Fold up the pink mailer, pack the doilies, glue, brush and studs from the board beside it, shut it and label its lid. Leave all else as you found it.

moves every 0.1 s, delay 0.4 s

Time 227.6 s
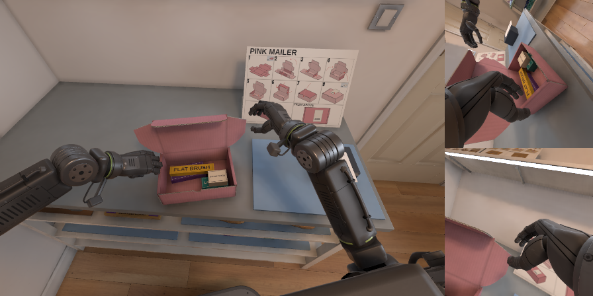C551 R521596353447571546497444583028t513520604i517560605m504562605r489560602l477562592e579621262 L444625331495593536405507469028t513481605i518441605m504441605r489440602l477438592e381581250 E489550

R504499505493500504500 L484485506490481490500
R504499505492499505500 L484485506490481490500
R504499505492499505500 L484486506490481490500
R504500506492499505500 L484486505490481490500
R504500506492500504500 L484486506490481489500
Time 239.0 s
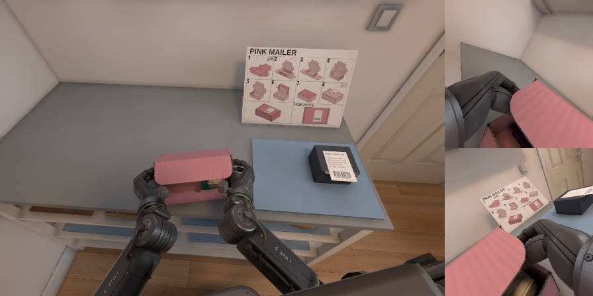C551 R507627338452536580585498553009t514528604i518550605m508550606r490547601l477546591e563628243 L453627331526538589596504471000t514465604i518453605m504454605r490457602l477459591e428626222 E489550

R505497482498497498500i500502500e514497491
R508495477497495497500t500497500e521495488
R512494477496493496500r500501500e526493489
R518493483495490495500t500499500m500500499e537489494
R524491489494486494500t500498500i500501500m500501499r500501500l500501500e547485502
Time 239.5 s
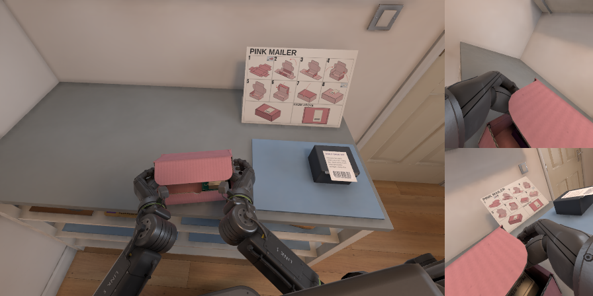C551 R507627337451537579584497554022t513523605i517558606m504557606r489557602l477559592e563628242 L453627331526538589595504470000t514465604i517454605m503455605r489457602l477459591e428626222 E489550

R526489494493483492500t500493500i500506500m500507500r500507500l500507500e554480511
R524487497492481491500t500493500i500507500e556475519 Lt499474486
R517484500493480490500e552472527
R511481502494480490500l500502500
R504479503494479490500
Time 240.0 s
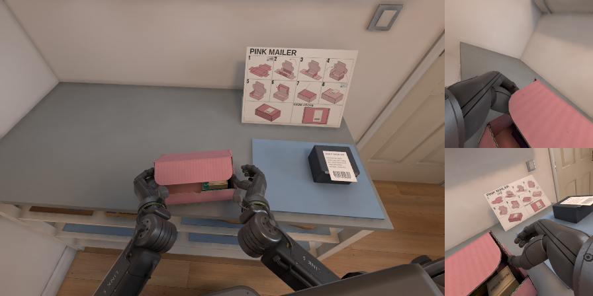C551 R513625329444546569576496565027t512520605i517559605m504559605r490560602l477561592e576624239 L453627331526538589595504470000t514465604i517454605m503455605r489457602l477459591e428626222 E489550

R499478505494479490500t500499500i500501500m500501500r500501500l500501500
R494479506495478491500t500493500i500506500m500506500r500506500l500507500
R491480507495478492500t500488500i500512500m500512500r500512500l500509500
R487482508495478492500t500485500i500514500m500514500r500514500l500510498
R484484509495478493500l501506498
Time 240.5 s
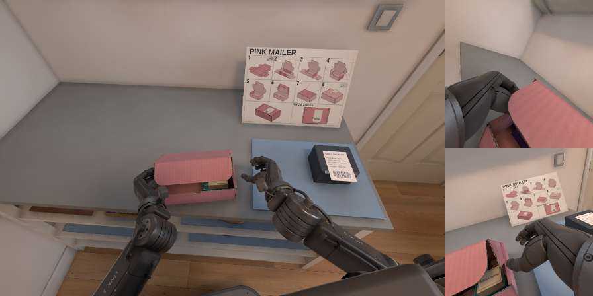C551 R518618329435560546554494584039t512513605i518566605m504566606r489566602l477568592e596613250 L452627331526538589595504470000t513465604i517454605m503455605r489457602l477459591e428626222 E489550

R481487510495478493500l500505498
R479488510495477494500e499480540
R477489511495478494500e494482540
R475489511496478494500t500502500i500498500m500498500r500499500l500498501
R468491508497481494500i500499500m500500499r500496500
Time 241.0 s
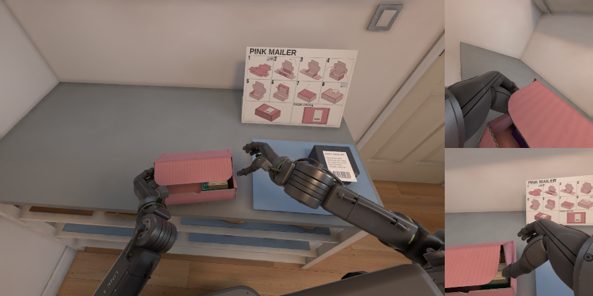C551 R513611332432571518522497598071t512497605i518581605m504581606r489581602l477579590e604602270 L452627331526538589595504470000t513465604i517454605m503455605r489457602l477459591e428626221 E489550

R460494503498485494500t501511501i500494501m500497500r500494500l500496502
R451499497499490493500t500503500i500496500m500497500r500497500
R445503493500495492500t500503500i500496500m500495500r500496500l500496501e449509538 Lt498475487
R449507491500498493500t500501499i500498499m500495500r500496500l500496501e456501534
R460510491499499496500i500496500m500495500r500496500e468495527 Lt498479490i499517492m501508496
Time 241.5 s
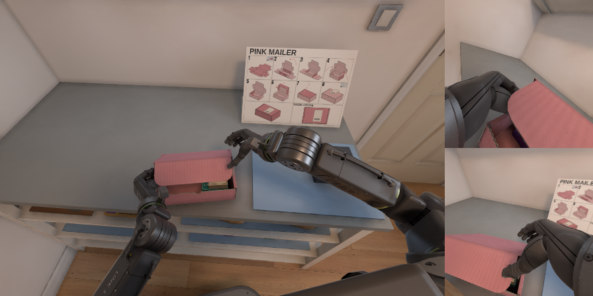C551 R503608335436577496495501600068t512499605i518580605m504580605r489579602l477580590e600597283 L452627331526538589595504470000t513465604i517454605m503455605r489457602l477459591e428626221 E489550

R476508493498500498500t500503500e481495516 Lt499492497i500506498m500503499
Rt500509500i500495500m500497500 Lt501500500i500499500m500499500r500499500
R496501498t500502500i500499500m500499500 Lt500501500i500498500m500498500r500498500l500498500
Rt500506500i500497500m500498500 Lt500501500i499498500m500498500r500497500l500497500
Rt500497500i500501500m499500500 L501500500499501500500t499502500i499498500m500497500r500497500l500497500
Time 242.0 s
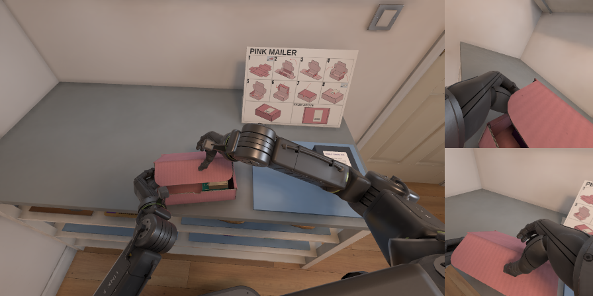C551 R484610332444582490488504599055t513505604i518573605m504573605r490573602l477574592e583599297 L453627331526538589595504470000t513466604i518454605m504455605r489457602l477459591e428626221 E489550

Lt499505500i500496500m500495500r500494500l500495500
Rm500501500 Lt499508500i500494499m500492500r500493500l499492500
Ri500501500 Lm500495500r500492500l500489501
Li500498500
L500499498t500503500i500499500m500499500r500496500l500494500
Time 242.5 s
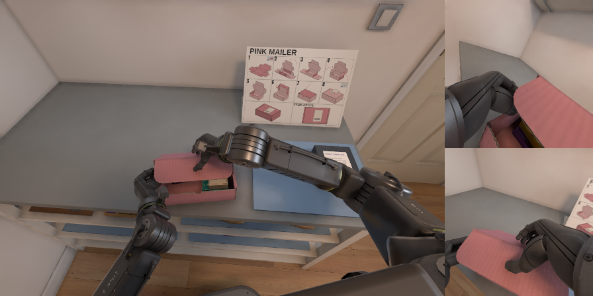C551 R482611331444582490489505599048t513509605i517570605m503571605r490573602l477574592e580599298 L453627331527539588595503469005t514468604i517450606m503452605r489454602l477456591e427626221 E489550

L500498490499501500500t500505500i500497500m500496500r500495500l500494500
Rr500499499 L499496480498502501500
L495494474497505502500
L490493473495508503500e469488481
Rr500499500 L483492478493512504500e454480486
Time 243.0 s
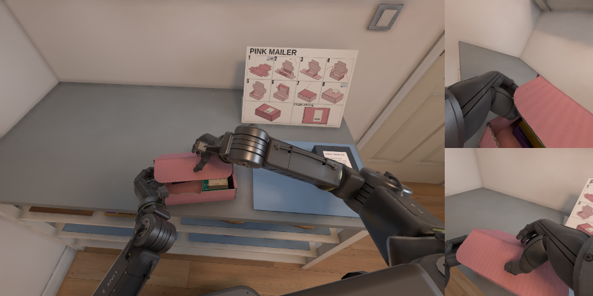C551 R482611331444582490489505599052t513507605i518571605m504572605r490573602l477574592e580599298 L453627330527540588595503469020t513477604i517444605m503445605r489444602l477443592e427626221 E489550

L478492483491516505500t500499500i500501500m500501500r500501500l500501500e443472492
L477493489490519506500t500495499e438466498
L478494493490521507500t500499500e438461504
Rr500499501 L485498499491523507500e444460510
L491502505492523507500e452461516
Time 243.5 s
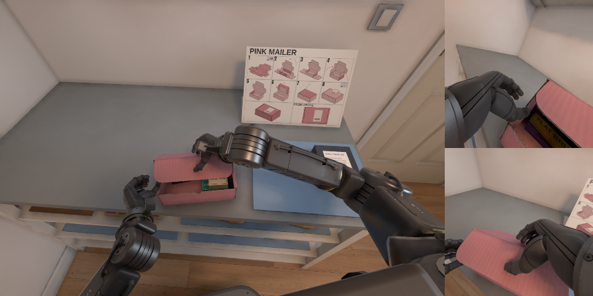C551 R482611331444582490489505599052t513507605i518571605m504572605r490572602l477574592e580599299 L448625321536548580590504457025t512480604i517442605m503442605r489441602l477440592e413620214 E489550

L496506509493524506500
L499508512493524506500
L500508513493524505500t500501500
L501509513493523505500
L501509513493523505500
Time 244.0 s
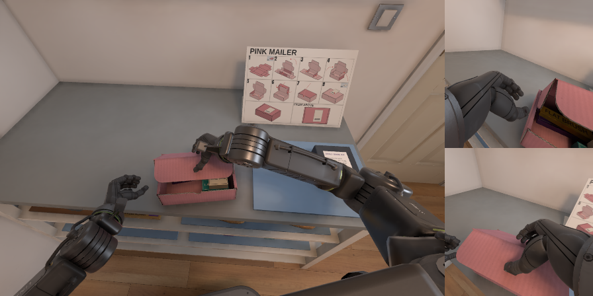C551 R482611331444582490489505599052t513507605i518571605m504572605r490572602l477574592e580599299 L443625320552560561574505433023t512478604i517443605m503443605r489442602l477441592e395608216 E489550

L501508513493523505500
L500505509495517504500
L500502505
R501500499r500499499
hold
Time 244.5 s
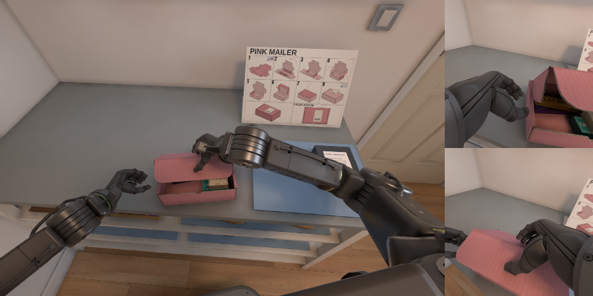C551 R482611331444582490489505599052t513507605i518571605m504572605r490572602l477574592e580599298 L444630325564570532544501410024t512479604i517443605m503443605r489442602l477441592e382593229 E489550

hold
hold
hold
R501500499501500500500t499501500l500499500 L507502501499506504500
R501500498501501500500r500499501e503496503 L513505502499513506500
Re504493504 L516507503498516508500
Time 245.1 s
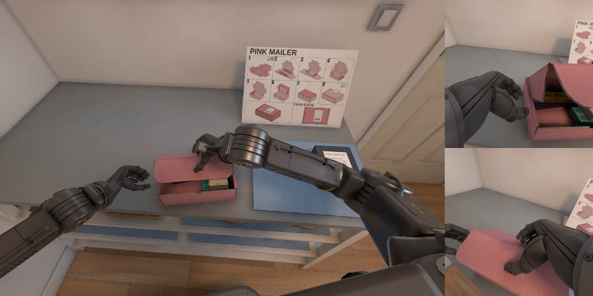C551 R482611331444582490489505599052t513507605i518571605m504572605r490572602l477574592e580599298 L444630326565572525537500407024t512479604i517443605m503443605r489442602l477441592e381590232 E489550

R502500497501502500500 L515508503498515507500
Re503495502 L512508502499511505500
R502500496502502500500r499498500 L508509501499507504500
L505509500
R502500496503502501500t499502500i500498500m500498500r499500500l500498500 L503509499
R501504496508501501500t500508500i500496500r500499500 L502507499
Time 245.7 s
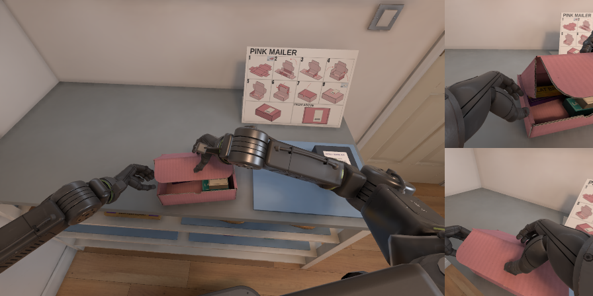C551 R483611331444583492490504599051t513507605i518571605m504572605r490573602l477573592e581597299 L449633327562577513521500402024t512479604i517443605m503443605r489442602l477441592e382589239 E489550

R502508495515501502500m500498500r500499500 L502506499500500500500
R502511494520500502500t501508500i500496500m500498500r500499500 Lt497501501
R502512493522500503500t500507499i500496500m500496500 Lt496501501
R501512493523500503500t500506499i500496500m500496500l500499500e507516479
R501512494523500503500t500506499i500496500m500495500 Lt495502501
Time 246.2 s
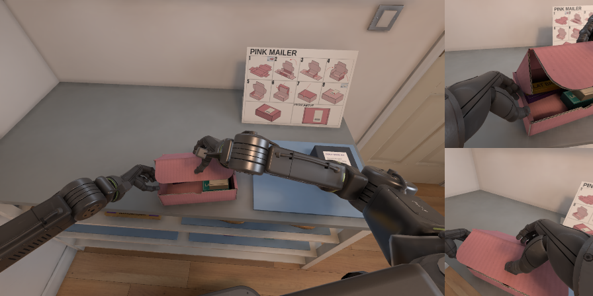C551 R483612331444583496492499600048t512509605i517570605m504570605r489574602l477572592e582598299 L450636328561579510516500401023t515478604i517443605m503443605r489442602l477441592e382590241 E489550

R501513495524500502500t500506499i500497499m500495499l500499500
R501513496524500502500i500497499m500495499r500499500l500499500 L503506500t494502500
R501513497524500502500t499506499i500497499m500495499 Lt494502500
R501513497523500503500t499506499i500497500l500499500e502515477
R501514497523500503500t499505499e501514478 Lt493502501
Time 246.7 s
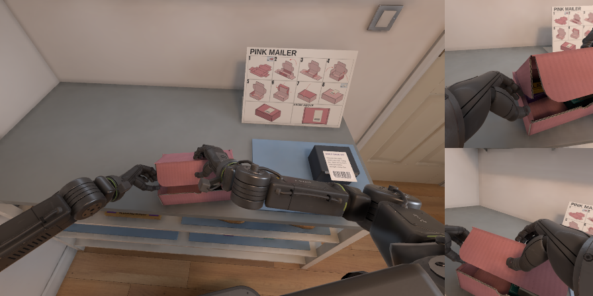C551 R483616329441577524493466594037t514516604i517564605m504568606r489573602l477571592e586605289 L450635328561579509516500401023t515478604i517443605m503443605r489442602l477441592e382589242 E489550

R501516497523500503500l500499500e500513478 Lt493503501
R501517496522500502500i500497500r500499500e498512479 Lt492503501
R501518495519500502500t499504500l500499500e497511482
R501518494512500501500t499504500m500497500 Lt492504500
R501517494504500500500l500499500
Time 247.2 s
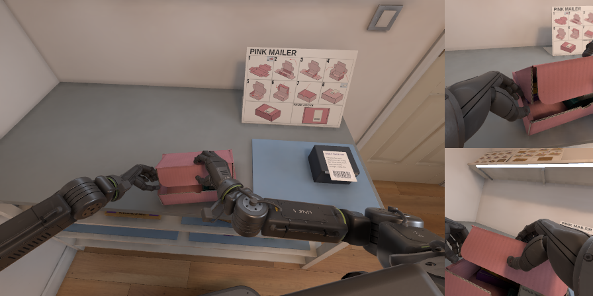C551 R483620329439565545494439579032t514518604i518562605m504564605r489572602l477570592e587610282 L450635328561579509516500401022t515478604i517443605m503443605r489442602l477441592e382589242 E489550

R501514496494500499500t499505499i500496499r500499500
R501511498486501498500t499504500i500497500 L502506500t492505500
R500511498483503495500t500502500i500499500m500499500 L501504500t491505500
R500513497483506492500t500499500i500502500m500501500r500501500l500501500 L501502500
R499514496484507489500i500503500m500502500r500502500l500502500 L500499500
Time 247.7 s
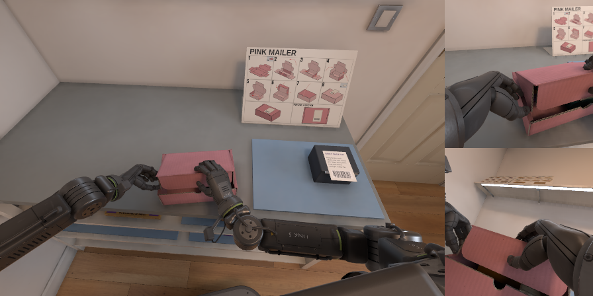C551 R483626326438552559495423563031t514519604i518562605m504563605r489572602l477568592e586614275 L450635328561579509516500401022t514478604i517443605m503443605r489442602l477441592e382589242 E489550

R498514494484508488500t500498500i500504500m500502500r500503500l500503500 L498496499
R498513494484507489500t500497500i500504500m500502500r500504500l500503500e485504507 L497492498
R499513494484505490500t500493500i500506500m499504500r500506500l500506500 L495488498t498502500
R499511495485504491500t499490500i500508500m499507500r500508500l500506499 L493485498t505498500
R500510496487503492500t499491500m499507500r500504500l500503500 L491483499t507497500
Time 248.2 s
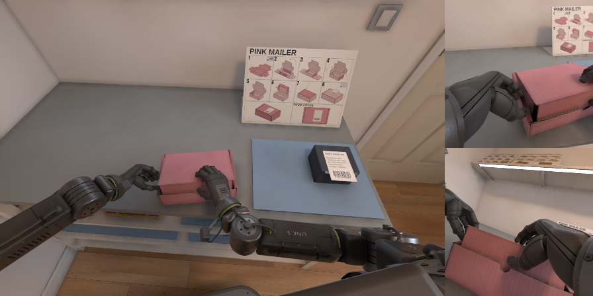C551 R483631324445567550494438578033t514518604i518562605m504566605r489572602l477569592e584615274 L450635328561579509516499401023t512479604i517443605m503443605r489442602l477441592e382589241 E489550

R500509498491502493500m499506500r500500499l500499500 L489481499t506497500
R500508499494502495500m499503500r500497500e492505499 L488480498
R500505500496501497500m498501500r500496500e494505497 L487479498
L488480498
Rm499499501r500495500 L492485498
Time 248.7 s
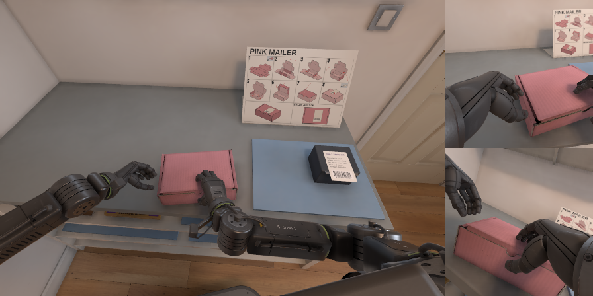C551 R483637321460584536493458590053t513508604i518571605m504576605r489580603l477575592e578617277 L447630327561579510516500401025t511481605i517443605m503443605r489442602l477441592e379585240 E489550

Rm500498501r500495500
Rm500497501r500495500
Rr500495500
Rm500496500
hold
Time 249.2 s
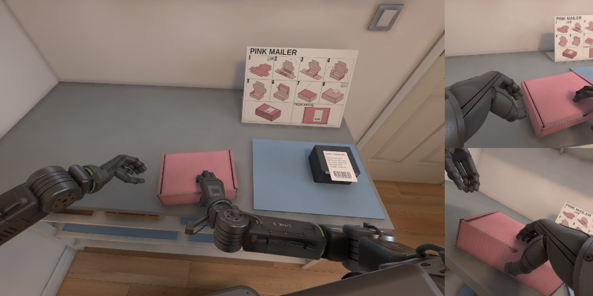C551 R483638321464587533492462592055t513507604i518572605m503578605r489579602l477575591e576618276 L442622327561579510516500401024t512480605i517443605m503443605r489442602l477441592e377579238 E489550

R502491502500501500500t500506500i500494500m501494500r500493500l500493500e498502497
R504473508501501500500t500512500i500488500m501489500r500488501l500487500e494506492
R513461514505503499500t500512500i500488500m500488500r500487500l500487500e494509482
R528463516510506497500t500509500i500495500m500488500r500489500l500495500e501511470
R542473516515509495500t500502500i500497500m500495500r500495500l500497500e509510459
R552482516518511494500t500502500m500495500r500496500e518505458
R556486516520512493500t500505499i499495500m500498500
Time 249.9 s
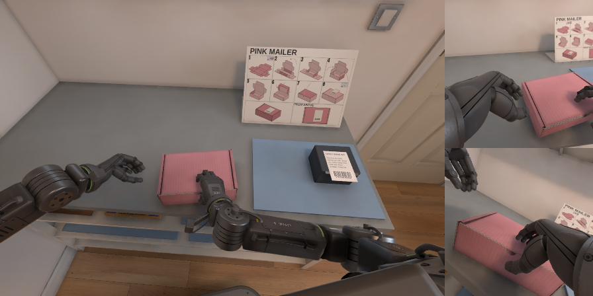C551 R484635322464587533493462592045t513511604i518567605m503571605r490571602l477568592e576618275 L442622327561579510516500401024t512480605i517443605m503443605r489442602l477441592e377579237 E489550

R558488516521512493500t500501500i500499500m500498500
R557488516521512493500t500506499i500497499m500498499
R557488516521512493500t500498501i500501500m500499500e534484487
R557488516521512492500e532482490
R557487516521512492500e530481492
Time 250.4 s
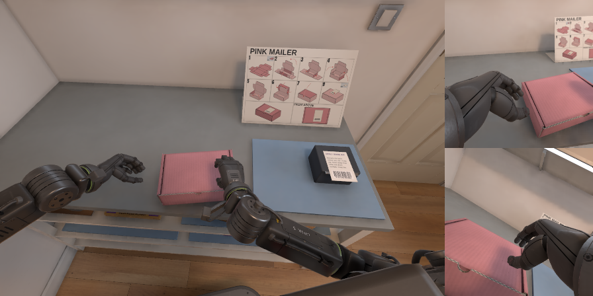C551 R500624330474581552500446584026t513520604i518559605m503560606r490560602l477561591e580621262 L442622327561579510516500401024t512480605i517443605m503443605r489442602l477441592e377579238 E489550

R557488516521512492500t500499500e528481493
R556488517521512493500e525482495
R546490514518510494500
R529493508512506496500
hold
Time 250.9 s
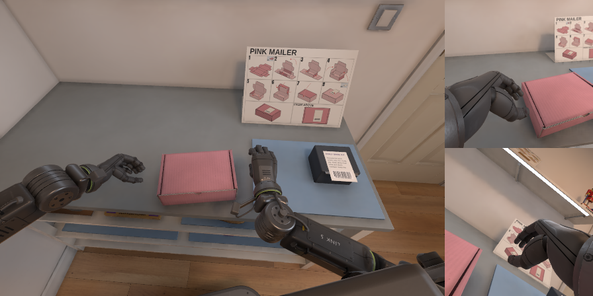C551 R526618338495562578506422562025t513520605i518558605m503558605r490559602l477561591e596613255 L442622327561579510516500401024t512480605i517443605m503443605r489442602l477441592e376579238 E489550

hold
hold
hold
B499498496
B496493482
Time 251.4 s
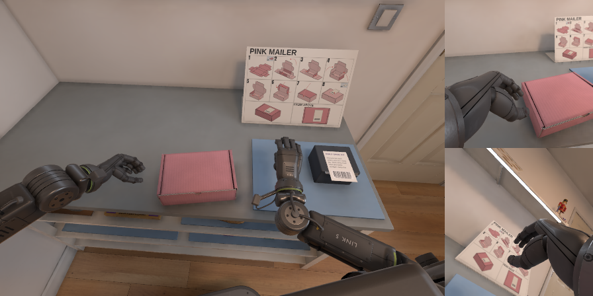C551 R540615343506547588506412546025t513520605i518558605m503558605r490559602l477561591e601609254 L442622327561579510516500401024t512480605i517443605m503443605r489442602l477441592e376579238 E489550

B491487464
R504500499 B487481449
B484477440
B484476438
B485478442
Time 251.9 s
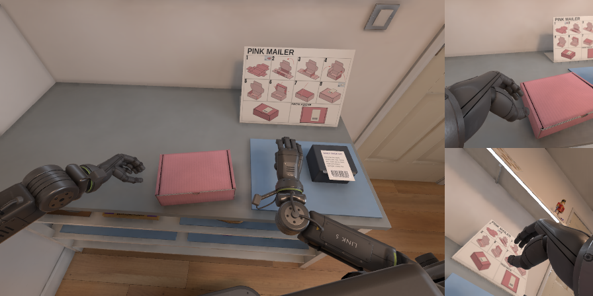C551 R541615343507546588506411546025t513520605i518558605m503558605r490559602l477561591e602609254 L442622327561579510516500401024t512480605i517443605m503443605r489442602l477441592e378579237 E489550

B488482453
B492489469
hold
hold
hold
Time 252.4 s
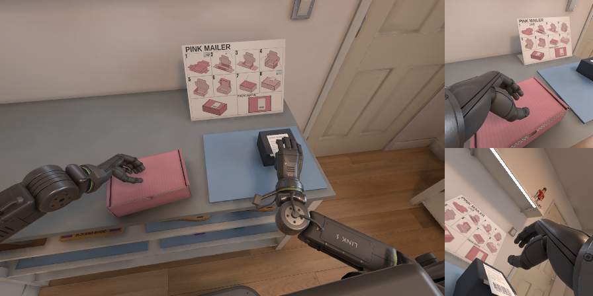C551 R540615343507546588506411546025t513520605i518558605m503558605r490559602l477561591e600609254 L442622327560579510516500401024t512480605i517443605m503443605r489442602l477441592e375579237 E489550

hold
hold
hold
hold
hold
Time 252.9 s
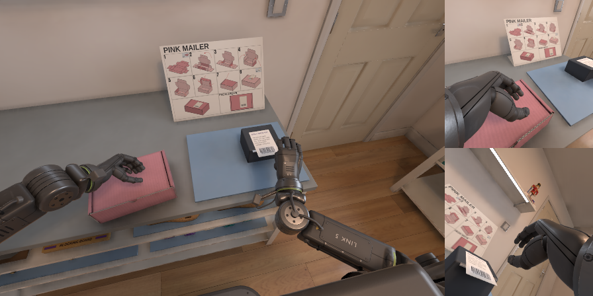C551 R541615343507546588506411546025t513520605i518558605m503558605r490559602l477561591e602609254 L442622327561579510516500401024t512480605i517443605m503443605r489442602l477441592e377579238 E489550

hold
hold
R501503499
R501522501
R501542503
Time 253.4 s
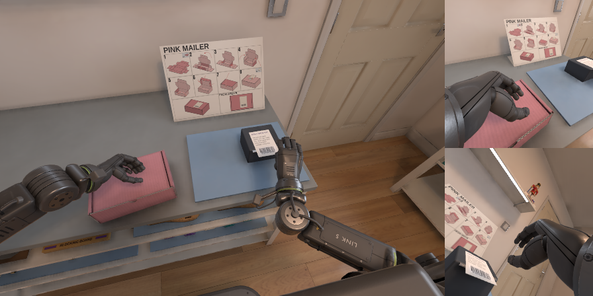C551 R541615343507546588506411546025t513520605i518558605m503558605r490559602l477561591e601609254 L442622327561579510516500401024t512480605i517443605m503443605r489442602l477441592e376579238 E489550

R500552507
R498548512
R497534516
R496520519
R496509520
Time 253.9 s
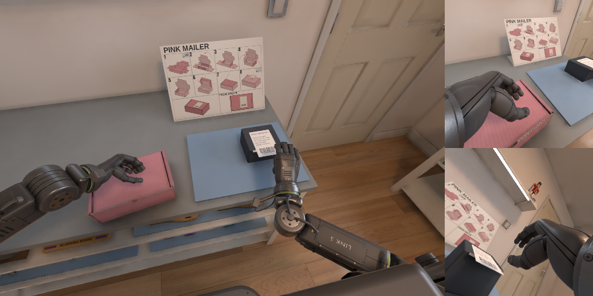C551 R541623344507546589506411546025t513520605i518558605m503558605r490559602l477561591e600610253 L442622327561579510516500401024t512480605i517443605m503443605r489442602l477441592e376579238 E489550

R496503519
R498501513
hold
R500499501
Rt500503500i500498500m500497500r500498500l500497500
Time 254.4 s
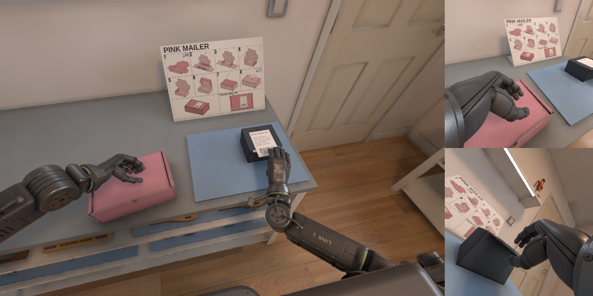C551 R539635352507546589506411546025t513520605i518558605m503558605r490559602l477561591e592616257 L442622327561579510516500401024t512480605i517443605m503443605r489442602l477441592e376579238 E489550

Rt500506500i500496500m500495500r500495500l500495500
Ri500496500m500494500l500495500
Rt500505500i500495500m500494500r500495500l500495500
Rt500505500i500495500m500494500r500495500l500496500
Rt500505500i500495500m500494500r500495500l500496500
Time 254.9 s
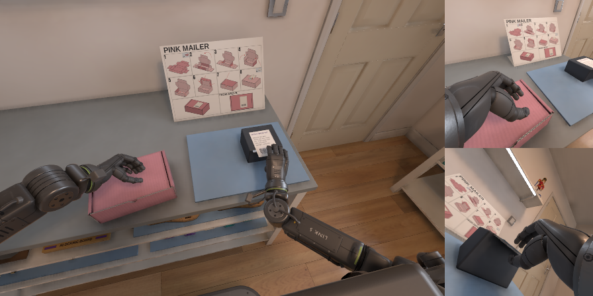C551 R539635354507546588506411546023t513522605i518557605m503557605r490558602l477559591e591616258 L442622327561579510516500401024t512480605i517443605m503443605r489442602l477441592e376579238 E489550

Rt500505500i500495500m500494500r500495500l500496500
Rt500505500i500495500m500494500r500495500l500496500
Rt500505500i500495500m500498500r500495500l500496500
Rt499505500i500495500m500500499r500495500l500496500
Rt500507498i500497499m500496498r500493500l500493500
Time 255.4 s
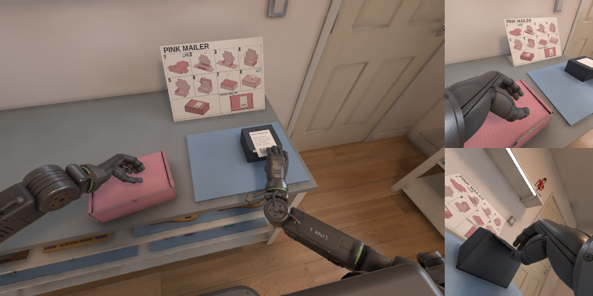C551 R539635354507546588506411546006t513530605i518550605m503548606r490550602l477552592e591616258 L442622327561579510516500401024t512480605i517443605m503443605r489442602l477441592e376579238 E489550

Rt502519492i499491496m501491496l500493500
Rt504529484i499486492m501489495r501495498
Rt505533481i499485492m501489495r501493497
R500500499t504531482m500488494r501492496
R501496497t504529483e505496502
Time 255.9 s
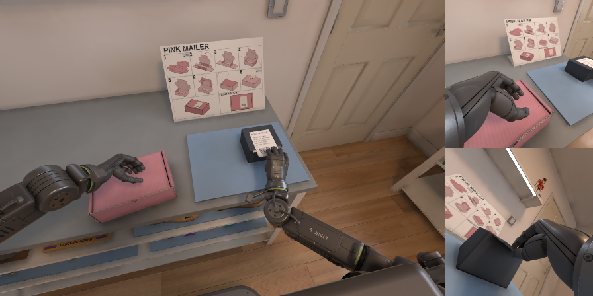C551 R539634354507546589506411546000t513532605i518545605m503545606r489543603l477543592e591616258 L442622327561579510516500401024t512480605i517443605m503443605r489442602l477441592e376579238 E489550

R502489494e509494500
R503481492i500487494r503491496
R503473491
R502463494t503528484i500484492m503493496r501497499
R499456497
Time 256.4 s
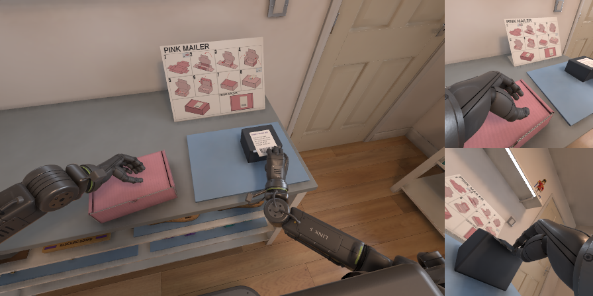C551 R539633354507546589505411545000t512536604i516543604m501544606r488543603l477541592e593615258 L442622327561579510516500401024t512480605i517443605m503443605r489442602l477441592e377579237 E489550

R492452500501499498500t501526485i498482491m502494497
R483454500501498496500
R466467500503497492500e483508517
R449482500504496489500e468516521
R437493501504496486500e457520522
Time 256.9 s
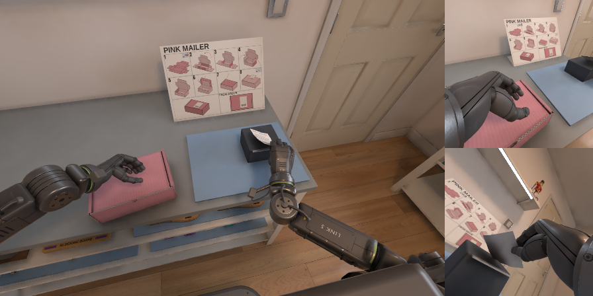C551 R539620352507546588506411546000t515538603i516546605m505542605r490536600l477541592e596613258 L442622327561579510516500401024t512480605i517443605m503443605r489442602l477441592e376579238 E489550

R432498501504495485500e452520522
R430499501504495484500t500525486e450517522
R433499501504494485500e452512520
R452499500503496489500e466507515
Re482503508
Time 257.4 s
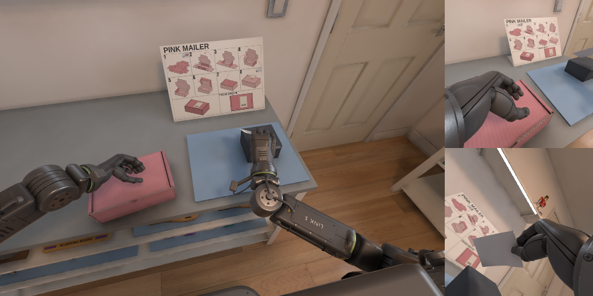C551 R522610353510542590492410543000t515538603i517546605m505542605r490536600l477541592e588616264 L442622327561579510516500401024t512480605i517443605m503443605r489442602l477441592e376579238 E489550

R491500499
hold
Rt499524486i499481490
hold
B500503501
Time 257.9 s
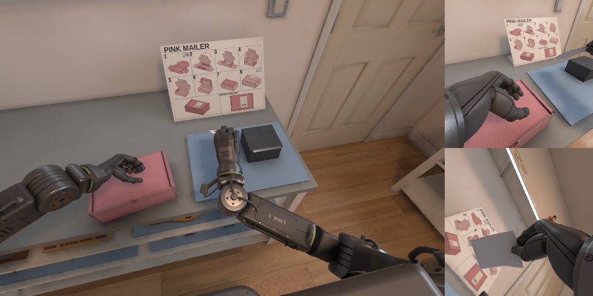C551 R501610353512536592475411538000t515538603i517546605m504542605r490536600l477541592e571621271 L442622327561579510516500401024t512480605i517443605m503443605r489442602l477441592e377579237 E489550

B498512504
B496524508
B494536511
B492547514
R497499498 B490554517
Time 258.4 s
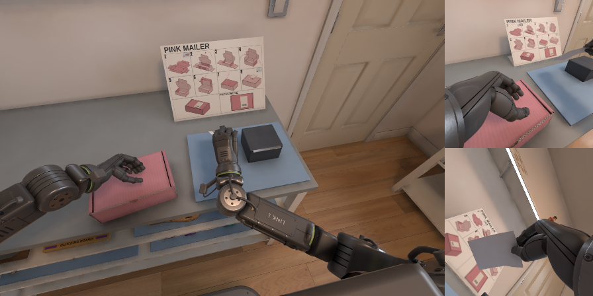C551 R500610353511536592475411538000t515538603i518545605m505542605r490536600l477541592e570621271 L442622327561579510516500401024t512480605i517443605m503443605r489442602l477441592e376579237 E489550

B489558519
Rt498524486 B489559519
B490557518
B491552516
B493544514
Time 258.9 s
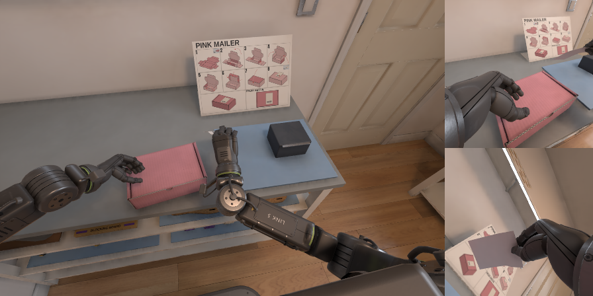C551 R501610353511536592474411538000t515538603i518545605m505542605r490536600l477541592e574621272 L442622326561579510516500401024t512480605i517443605m503443605r489442602l477441592e380579239 E489550

B494534511
B496522507
B498510503
hold
Rt497524487i498481490
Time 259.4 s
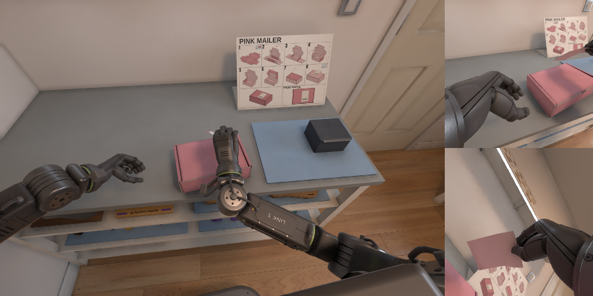C551 R501609353511536592474411538000t515538603i518545605m505542605r490536600l477541592e574621272 L443622327561579510516500401024t512480605i517443605m503443605r489442602l477441592e380579239 E489550

hold
hold
hold
hold
hold
